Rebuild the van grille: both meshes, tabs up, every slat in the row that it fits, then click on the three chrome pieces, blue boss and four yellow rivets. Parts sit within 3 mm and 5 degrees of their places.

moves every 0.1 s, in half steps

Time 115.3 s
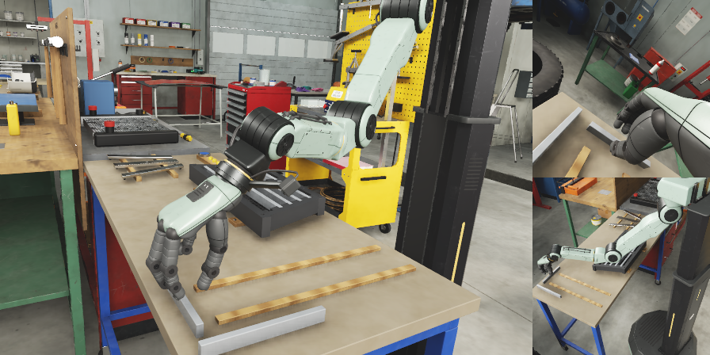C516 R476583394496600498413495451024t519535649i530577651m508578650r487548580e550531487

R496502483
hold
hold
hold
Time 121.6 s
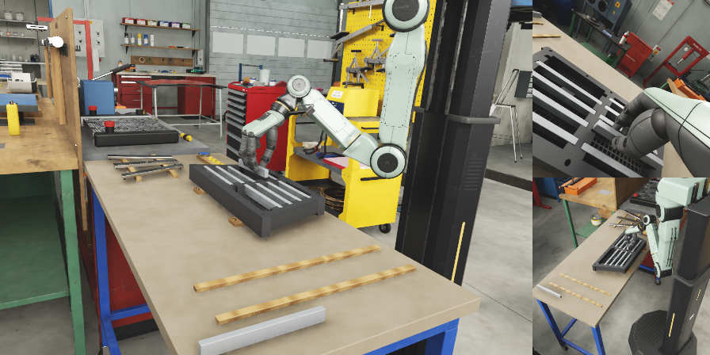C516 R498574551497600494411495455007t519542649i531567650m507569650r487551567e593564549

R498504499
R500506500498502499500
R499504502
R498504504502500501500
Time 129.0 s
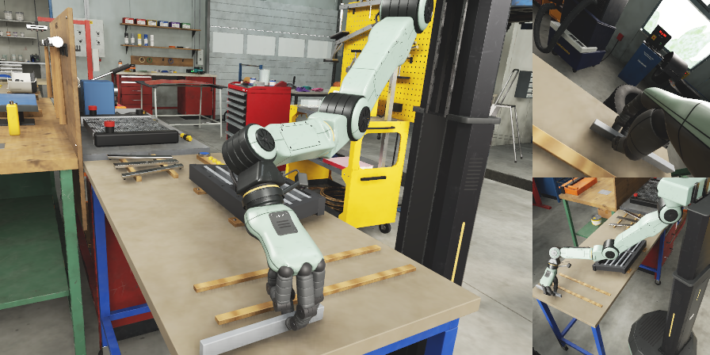C516 R516589390502600496548495412007t519542648i531567650m508569650r487548575e545527486

R500464500r500500497
R498446504500502500500r500501497
R497436516500508500500r500501497
R497436532500514500500
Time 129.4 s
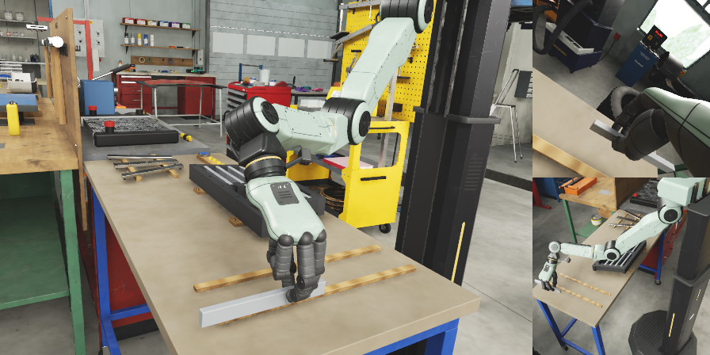C516 R515577392502600495544495410007t519542648i531567650m508569650r487549571e546529488

R495454548500520500500i497490496r500501497
R492476560500526500500
R490486570501530498500
R488488578501534498500t504520494r500502498
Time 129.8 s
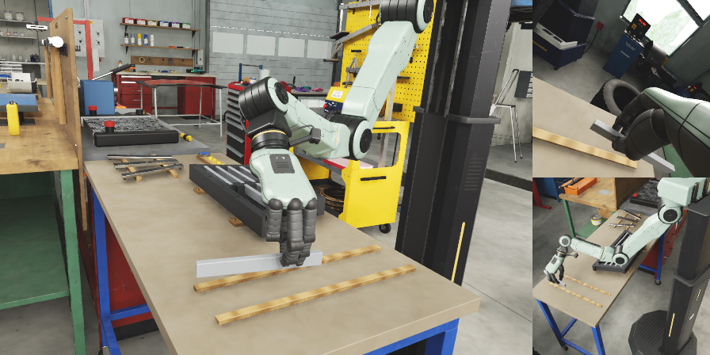C516 R514571406501600494525494403007t518542648i531567650m508568650r487550568e551541499

R487488581500536500500
R489488582500536500500
R489488582503536499500
R488488584503536499500
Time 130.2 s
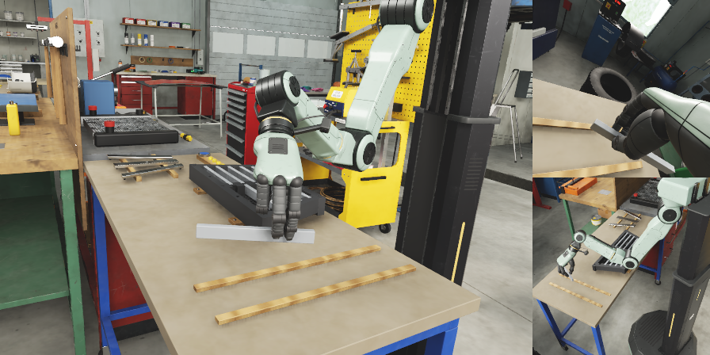C516 R511568424500600494497494400007t519542649i531567650m508569650r487552567e558551513

R486490583502538501500
R486492583502538501500
R489490582503536499500
R488490584503536499500
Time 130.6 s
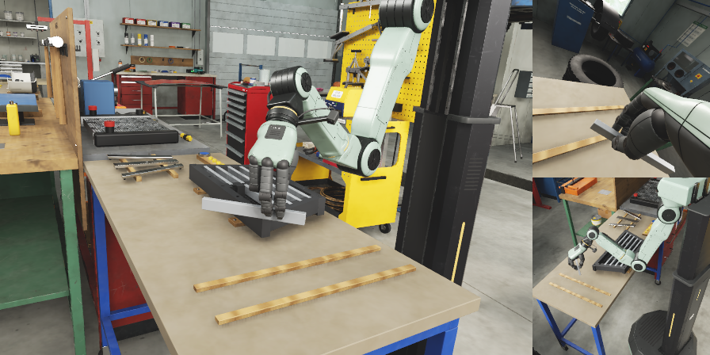C516 R508566442498600494469494405007t519542649i531567650m508569650r487552567e565557524

R486494583502536501500
R487494581502538501500
R487496581502538501500
R489500582502536501500
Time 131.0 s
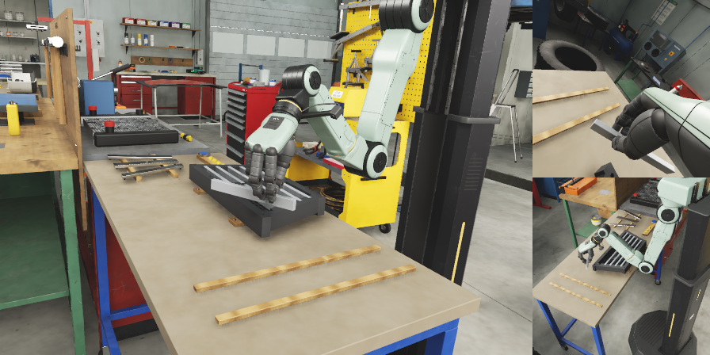C516 R506565461496600495443494418007t519542649i531567650m508569650r487552567e572561534

R488504584503536499500
R486506583501538498500
R486506583502538501500
R486508583502536501500
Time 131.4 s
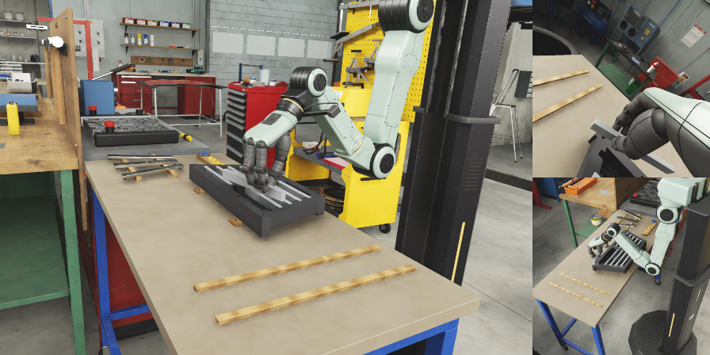C516 R503565479496600496423494437007t519542649i531567650m508569650r487552567e580563542

R487514575502534501500
R491526561502528501500
R493534543502520501500
R496534520
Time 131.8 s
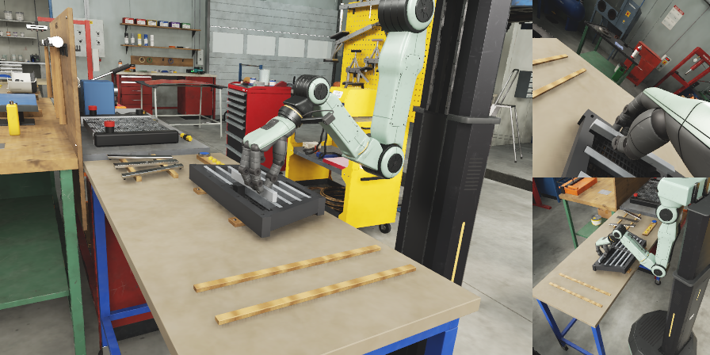C516 R501571491495600497412494452007t519542649i531567650m508569650r487552567e588564548

R498526506
R500514500
hold
hold
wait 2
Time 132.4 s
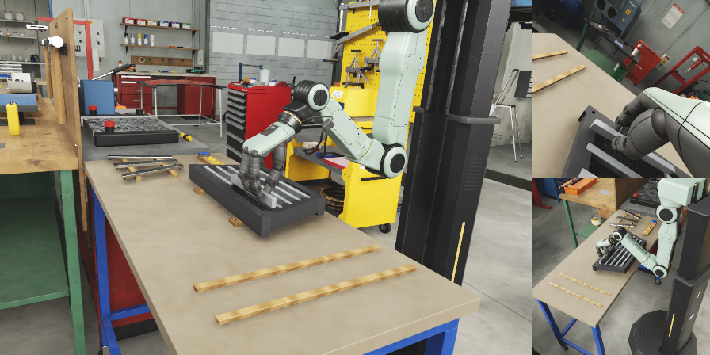C516 R501574491495600497412494452007t519542649i531567650m508569650r487552567e590564549

hold
R497498501499504497500
R492496503492508494500
R490498502490508493500
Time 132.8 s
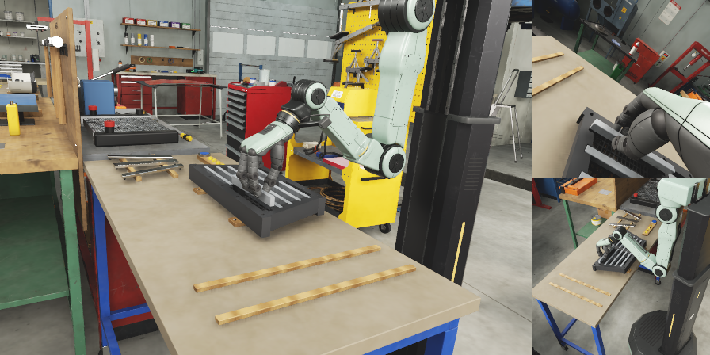C516 R500573491497600494411495456007t519542649i531567650m508569650r487552567e590564549

R493504501495504496500
R497510501
R500510500
R501506503
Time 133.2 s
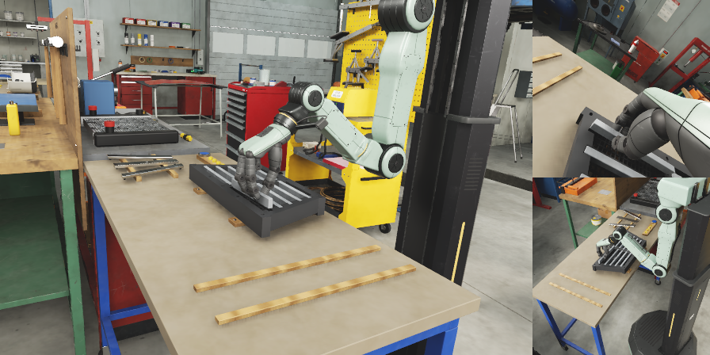C516 R500575491499600492410496456007t519542649i531567650m508569650r487552567e590564549

R498504504
R499508502504500502500
R501510498506500502500
R501510498505500504500
